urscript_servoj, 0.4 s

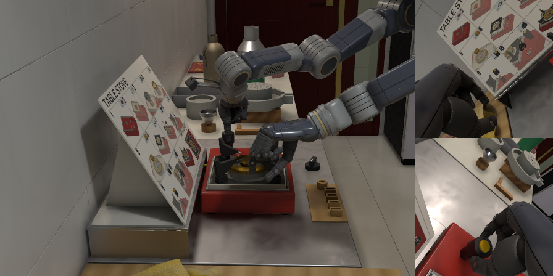R joints -35 76 -27 15 -6 -112 121, 564 36 114, 0 -3 -100, 7 -100 3, 15, tips 15 26 124, 15 68 125, 6 45 63, -10 43 56, -22 42 51. L joints 89 102 -122 117 -10 -31 101, 478 400 163, 43 21 -88, -90 4 -43, 9, tips 15 -30 125, 15 -64 126, 7 -44 74, -10 -40 66, -22 -39 59. Torso joints 554. Base. Camera 485 1432 605, 9 -94 -34, -100 -8 -3
servoj([-0.6085, 1.3236, -0.4666, 0.2704, -0.1111, -1.9632, 2.1196]) # right
rq_move(215) # right
set_thumb([0.015, 0.026, 0.124]) # right
set_index([0.015, 0.068, 0.125]) # right
set_middle([0.006, 0.045, 0.063]) # right
set_ring([-0.010, 0.043, 0.056]) # right
set_little([-0.022, 0.042, 0.051]) # right
servoj([1.5599, 1.7821, -2.1363, 2.0504, -0.1711, -0.5426, 1.7574]) # left
rq_move(230) # left
set_thumb([0.015, -0.030, 0.125]) # left
set_index([0.015, -0.064, 0.126]) # left
set_middle([0.007, -0.044, 0.074]) # left
set_ring([-0.010, -0.040, 0.066]) # left
set_little([-0.022, -0.039, 0.059]) # left
set_torso([0.554])
set_base([0.000, 0.000, 0.0000])

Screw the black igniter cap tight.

servoj([-0.6417, 1.4097, -0.4371, 0.0831, -0.0945, -1.9126, 2.1997]) # right
rq_move(253) # right
set_thumb([0.015, 0.039, 0.120]) # right
set_index([0.017, 0.055, 0.122]) # right
set_ring([-0.011, 0.042, 0.056]) # right
servoj([1.5631, 1.7818, -2.1359, 2.0522, -0.1730, -0.5419, 1.7575]) # left
set_thumb([0.015, -0.029, 0.125]) # left
set_middle([0.006, -0.044, 0.074]) # left
set_little([-0.021, -0.039, 0.059]) # left
set_base([0.000, 0.000, -0.0001])
